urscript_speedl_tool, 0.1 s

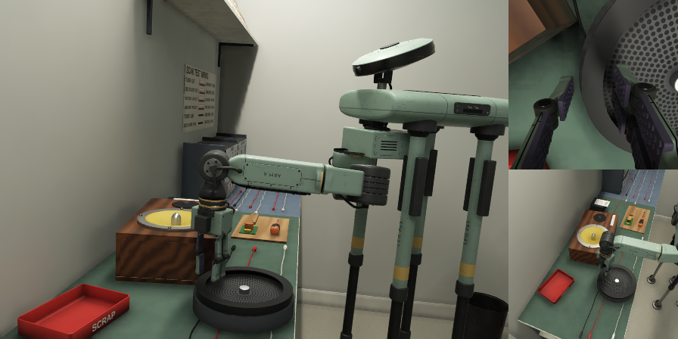R -81 391 963, 0 100 0, 88 0 -48, 40. Base. Camera 462, 1 15 99, 100 -7 0

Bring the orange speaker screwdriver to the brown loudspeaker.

speedl(in_tool([0.000, 0.000, 0.000, 0.00, 0.00, 0.00]), a=5)
rq_move(171)
set_base([0.000, 0.000, 0.00])
